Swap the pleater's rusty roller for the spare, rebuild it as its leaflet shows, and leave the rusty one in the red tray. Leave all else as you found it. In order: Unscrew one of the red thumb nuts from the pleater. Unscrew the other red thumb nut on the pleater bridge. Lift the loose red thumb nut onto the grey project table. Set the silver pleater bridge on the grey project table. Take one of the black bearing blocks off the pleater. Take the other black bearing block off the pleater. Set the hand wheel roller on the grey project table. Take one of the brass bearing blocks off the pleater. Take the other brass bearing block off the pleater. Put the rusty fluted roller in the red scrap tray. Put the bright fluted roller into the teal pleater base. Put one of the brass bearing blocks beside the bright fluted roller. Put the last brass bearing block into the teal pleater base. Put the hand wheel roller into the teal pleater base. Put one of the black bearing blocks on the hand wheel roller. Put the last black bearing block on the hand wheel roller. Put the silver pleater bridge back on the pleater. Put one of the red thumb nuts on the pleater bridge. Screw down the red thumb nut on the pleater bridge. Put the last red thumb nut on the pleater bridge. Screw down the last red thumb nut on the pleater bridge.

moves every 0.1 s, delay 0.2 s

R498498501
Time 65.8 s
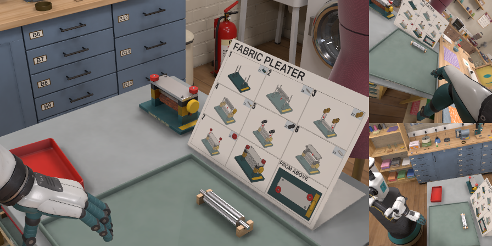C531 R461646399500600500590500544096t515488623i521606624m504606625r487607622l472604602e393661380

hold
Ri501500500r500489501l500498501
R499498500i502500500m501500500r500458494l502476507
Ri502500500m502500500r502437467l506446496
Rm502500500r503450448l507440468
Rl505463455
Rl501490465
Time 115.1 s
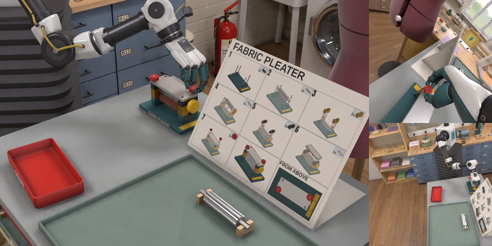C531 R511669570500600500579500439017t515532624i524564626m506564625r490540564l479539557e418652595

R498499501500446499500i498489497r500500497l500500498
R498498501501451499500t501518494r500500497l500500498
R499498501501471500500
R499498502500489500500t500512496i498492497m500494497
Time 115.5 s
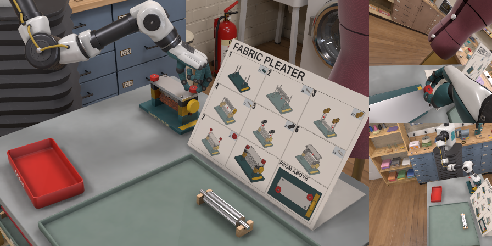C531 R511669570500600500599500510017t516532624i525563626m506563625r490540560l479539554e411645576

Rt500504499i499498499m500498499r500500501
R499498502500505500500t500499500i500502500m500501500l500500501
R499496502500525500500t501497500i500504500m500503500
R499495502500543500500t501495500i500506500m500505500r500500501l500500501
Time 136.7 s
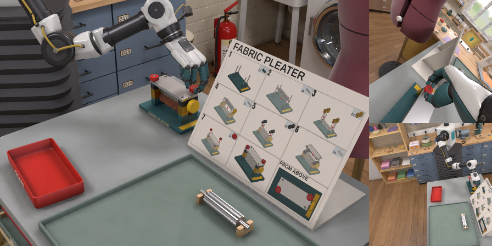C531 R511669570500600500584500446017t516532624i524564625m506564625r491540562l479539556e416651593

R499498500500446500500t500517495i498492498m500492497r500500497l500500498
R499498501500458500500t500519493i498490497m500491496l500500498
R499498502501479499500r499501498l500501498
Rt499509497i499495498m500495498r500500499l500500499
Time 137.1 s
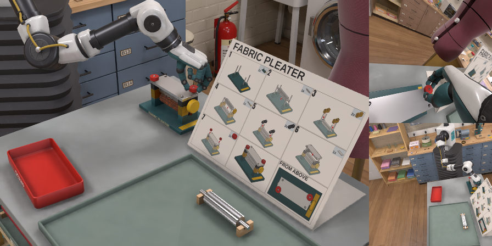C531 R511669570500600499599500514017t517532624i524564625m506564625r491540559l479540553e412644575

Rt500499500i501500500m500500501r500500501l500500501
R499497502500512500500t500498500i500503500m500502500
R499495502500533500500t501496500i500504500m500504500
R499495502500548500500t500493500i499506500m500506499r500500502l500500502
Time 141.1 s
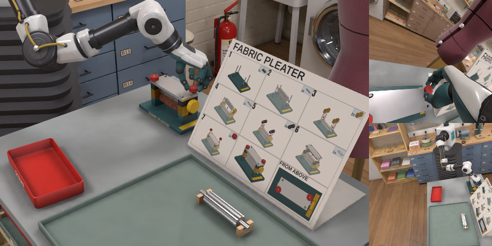C531 R511669570500600500599500517017t517532624i524563625m505564625r490540560l479540554e412645576

R499498501500508500500t500499500i500502500m500502500
R499496501500528500500t500497500i500504500m500504500
R499495502500545500500t500495500i500506500m500505500r500500502l500500501
R500495502500553500500t499494500i500506500m500505500r500500503l500500502
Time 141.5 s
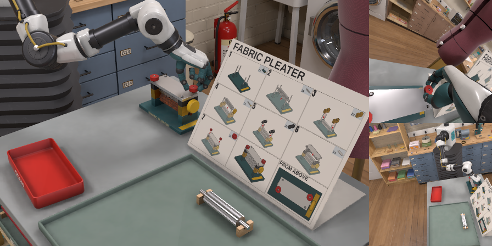C531 R511668570499600500600501501022t516530624i524566625m505566625r490540560l478540554e412646578

R500497502499552499500t499504500i500496500m501496500r500500505l500499505
R500500502499533500500t499504500i500492500m501490500
R500502501499513500500
Rt500503501i500499500m500501500
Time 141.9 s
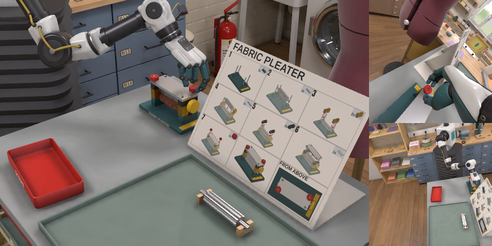C531 R511668571500600500579500439022t515529624i524566626m506567626r490540565l478539559e418651595

Rt500502500i499498500m500498499
Rt501510497i499495498m500494497r500501499l501501499
Rt501516494i498490497m500489496r500500497l501501497
R499500501500496500500t502518494i498488496m500489496
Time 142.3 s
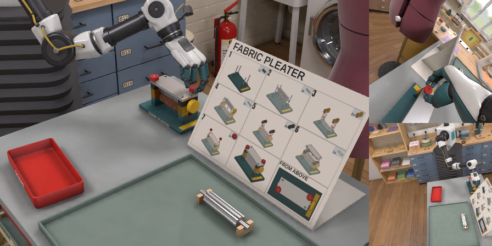C531 R511668570501600500578500437019t515531624i524564626m506565626r490540565l478539559e418651596

R498499501500477500500t502517494r500500497l501500498
R498499501500456501500r500500497l500500498
R498499501500446501500i498490497l500500498
R498499501501447500500t501517494r500500497l500500498
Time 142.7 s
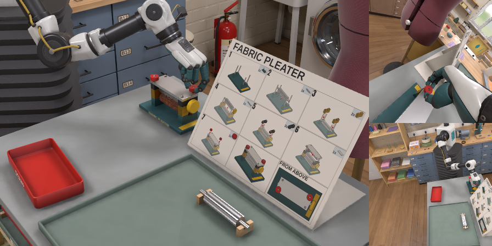C531 R511669570500600500594500466017t516532624i524563625m506564625r491540562l479540556e414650587

R498499501501462499500
R499498502501483499500t500515495i499491497m500491497l500500498
Rt500507498i499496499m500496499l500500499
R499499502500501500500t501500500i500501500m500501500r500500501l500500501
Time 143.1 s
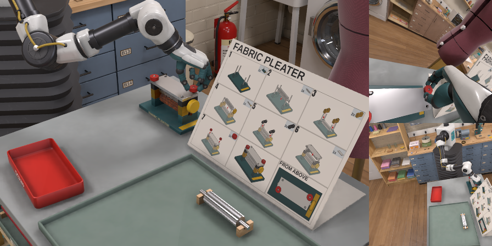C531 R511669570500600500598500519017t516531624i524563625m506564625r491540559l479540554e412644574

R498498502500516500500t501498500i500503500m500503500
R498495502500536500500t501496500i500505500m500504500
R499495502500550500500t500494500i499506500m500505500r500500502l500500502
R500496501500555500500i499505500m500504500
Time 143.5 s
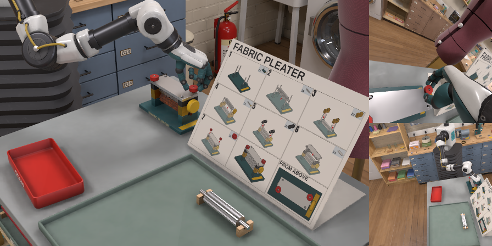C531 R511668570500600500600500494023t516529624i524566625m506567626r491540560l479540554e412647579

R500498502499546500500t499504501i500495500m500495500r499500506l500499505
R500500502499525500500i500489500m500491500
R500502500t500503500i500499500m500498500
Rt501506498i499499499m500497498r500501499l501500499
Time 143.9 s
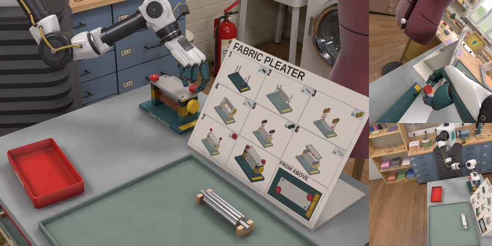C531 R511668571501600501580500439026t515527625i524567626m506568626r490540564l478539558e417651593

R498500501t501512496i499496498m500495497r500500497l501500497
Rt501517494i499492497m500492496
Rt501509497i499495498m500496498r500500497l501500497
R499497501500490500500t501510497i499493498m500494498r500500497
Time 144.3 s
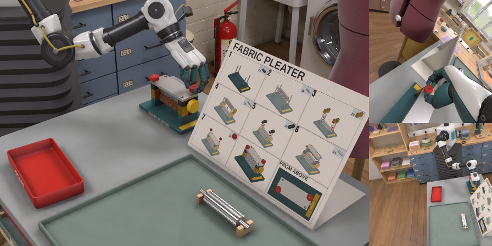C531 R511669570500600500578500437018t515532623i524566625m506565625r490540563l479539557e418652595

R499497501500468500500l501501498
R499497501500451500500r500500497l500500498
R499497501500446500500t501511497l500500498
R499497501500450499500t501513496i499492498m499493498r500501497l500500498
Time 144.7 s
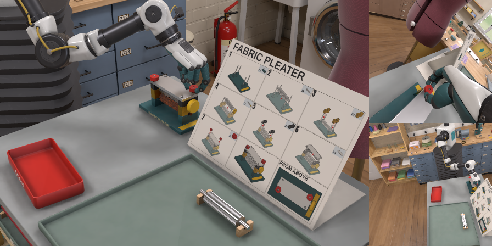C531 R511669570499600500596501473018t515532623i524565625m506565624r490540560l479539555e413649585

R499497502501470499500t501515496i499491498m499492498l500501498
R499497502501490499500t501511496i499493498m500494498
Rt500503499i500499499m501499499r500499501l500500501
R499497502500505500500t500499500i500502500m501502500
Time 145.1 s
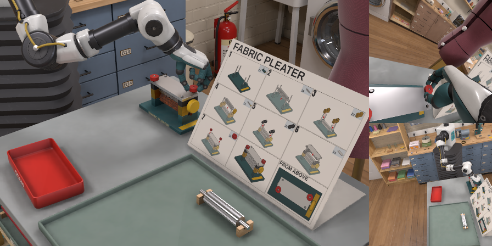C531 R511669570500600500598500519017t516532624i524564625m505564625r490540558l479540552e412644575

R499495502500525500500t500497500i500504500m501504500
R499494502500544500500t500497500i500504500m500504500
R499495502500553500500
R500497502500554500500t500502501i500498501m500497501r500501507l501499506
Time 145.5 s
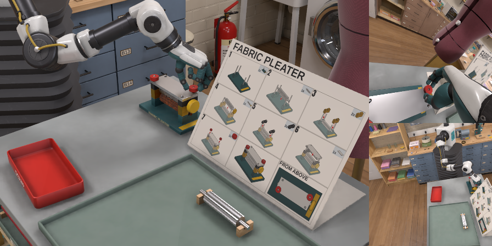C531 R511668570500600500600500496023t515529624i524567625m507567625r490539559l478540553e411646577

R500500502499538500500i500490501m500491501
R500502501499516500500t500503500m500495500l500500505
R498503500t500504500m500501499
R497502501500501501500t500504499i499498499m500496498
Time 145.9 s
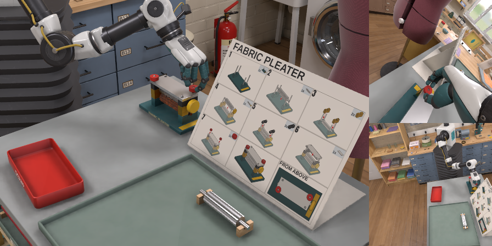C531 R511668571501600500579499439020t515530624i524564626m507566627r490540565l479539559e418651594

Rt501511497i498495498m500492498r500500498l500500498
Rt501517494i498490496m499488496r500500497l501500497
R498501501499499501500t502519493i498488496m499488495
R498501500500482500500m499488496r500500497l501501497
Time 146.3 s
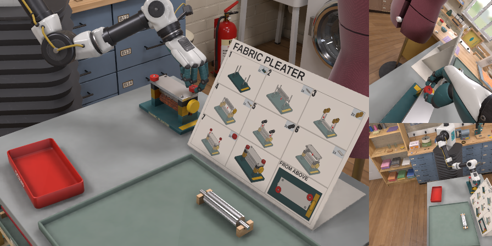C531 R511668571501600500578500438017t515531624i524563626m506565626r490540564l479539558e418651595

R498500500500460500500m500489496r500500497
R498500500500448500500i498491497l500500498
R498500500500446500500r500500497l500500498
R498500501500458500500
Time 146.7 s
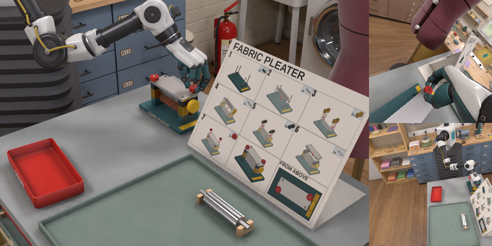C531 R511668570500600500598500481016t516531624i525561625m506563625r490540561l479540555e413648582

R499500501500479500500t500519494r500501497l500501498
Rt500510497i499495498m500495498r500500499l500500499
Rt500501500i500500501m500499500r500500501l500500501
R499499501501513500500t500498500i500502500m500502500
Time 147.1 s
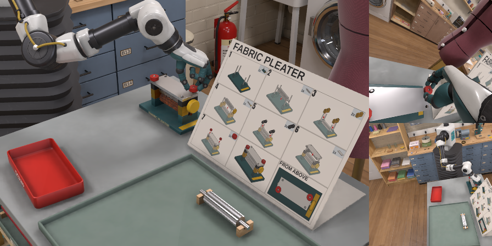C531 R511668570501600499598500520016t516531624i525562625m506564625r491541558l479540553e412644574

R499497501501533501500t500496500i500504500m500504500
R499496501500548501500t500494500i500508500m500506500r500500502l500500502
R499496502499555500500i499508500m500506500r500500503l500499504
R499498503499550500500t499505500i499495500m500495500r499500506l500499505
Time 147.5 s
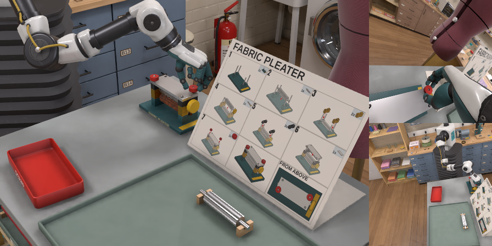C531 R511668570500600501598500479026t516527624i525567626m506568625r491540560l479540554e413648583

R500501502499529500500t499505501i499493500m500491500
R500502501499511500500t499505500m500492500
Rt500505500m500500499r500500501
Rt500505499i499496499m500497499
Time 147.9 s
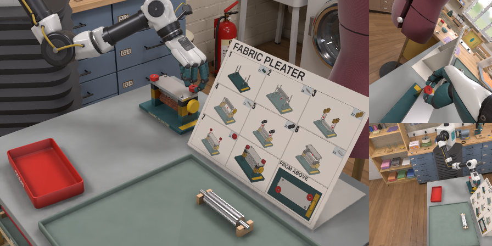C531 R511668571501600500578500438021t515529625i524564626m506565626r490540565l478539559e418651595

R498500501t501512496i499492498m500493497r500500498l501500498
Rt501518494i498489497m500488496r500500497
R498500501500493500500t501519493i498488496r500500497l501501497
R498499500500472500500r500500497
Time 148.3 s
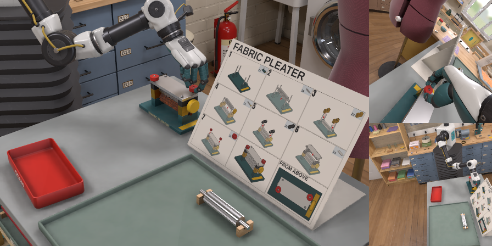C531 R511668571500600500578500437018t516531624i524563626m506565626r490540565l479539558e418651596

R498499500500453501500r500500497l501500498
R498499501500446500500r500500497l500500498
R498499502501448500500t494519494m500492497r500500497l500500498
R499499503501466499500
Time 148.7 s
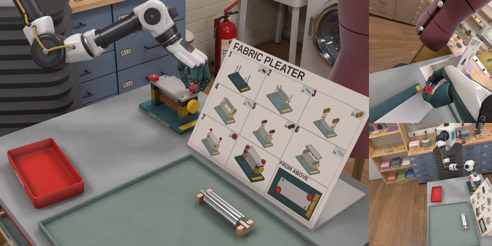C531 R511669570499600499598500479017t521532624i524564626m506562625r490540561l479540555e414650586

R499498505501485499500t493513496i499488497m501496498r500500498l500500498
Rt496505499i500495499m500499500r500501500l501500500
R499498506501501500500t498499500i500501500m500502500r500500501l500500501
R499497506501519500500t498496500i499503500m500504500
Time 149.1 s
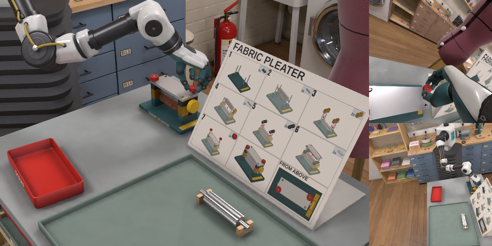C531 R511669569500600499598500518015t524533624i524566626m505560625r490540558l479540553e412644574

R499495505501539500500t498495500i499505500m501507500
R500494505500551500500t496492500i500505499m501510500r500500502l500500502
R500495504500555500500t494497500i500500499m502506500r500500504l501499505
R500499502499542500500t494504500i500492499m501502500r500500506
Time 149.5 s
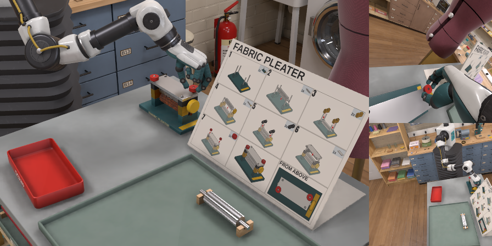C531 R511668570500600500596500471027t521527624i524570626m505567625r490540560l478540555e414649585

R500502501499520500500t496505500i500489500m501501501
R499502499i500495500
Rt500503500i500501499
Rt500499500i500498499m500499500
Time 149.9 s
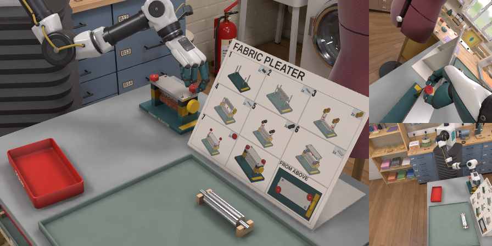C531 R511668571500600500578500437022t515530624i524564626m506570625r490540566l479539559e418651595

Rt500506498i499493498m499496498r500500499l500500499
Rt500513496i498489498m499492498r500500497l500500498
R499498501500486500500t501518494i498487497m500491497l501500497
R499498501500463500500m500494498r500500497
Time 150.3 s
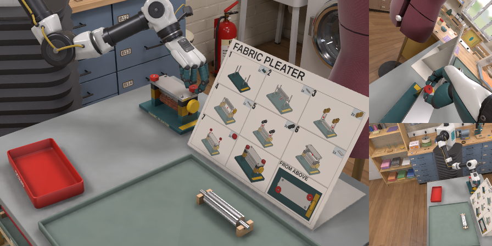C531 R511669570500600500578500437020t516531624i524564625m506568624r490540565l479539559e418651595

R498498500500449500500t500518494i498487496r500500497l501501497
R498498501500445500500m500497499r500500497
R499498501501454499500t496516495r500500497l500500498
R500497503501474499500t494515495i497485495m501497499r500500497l500500498
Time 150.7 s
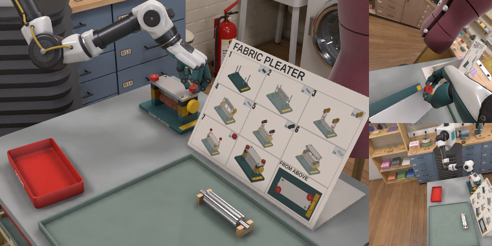C531 R511669570499600499600501497016t521533623i524564626m505564623r490540561l479540555e412647579

Rt494509497i499490497m501499499r500500499l500500499
R499497505t497501499i500498499m500501500r500500501l500500501
R499497505501507500500t498498500i500501500m500504500
R499495505501527500500t498496500i500503500m500506500
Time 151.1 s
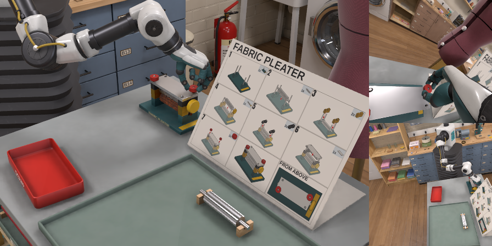C531 R511669569500600499598500518015t524533623i524565626m505562623r491540559l479540553e412644574

R499494502500545500500t499496500i500505500m500505500
R499495501500554500500
R500497501499553500500t494502501i499492499m502497502r499501506l500500505
R500500501499533500500t494502501i499493500m502491502
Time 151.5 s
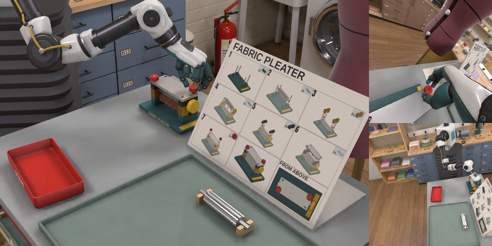C531 R511668570500600501593501463026t521529623i524569626m505569623r491540560l479539554e414650587

R500502501499513500500i500493500m501491501l500500504
Rt498503500i500500499m500502500r500500501
R497501501t500505499i500496499m500498499
Rt500512496i499493498m500494497r500500498l501500498
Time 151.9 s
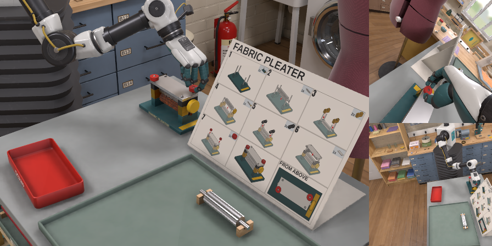C531 R511668570500600500578500437020t516530625i524563626m506565626r490540566l478539560e418651595

Rt501518494i498488497m499489496r500500497
R499500501500496500500t501518494m499489496r500500497l501500497
R499500501500477500500r500500497
R498500500500456500500r500500497l501500498
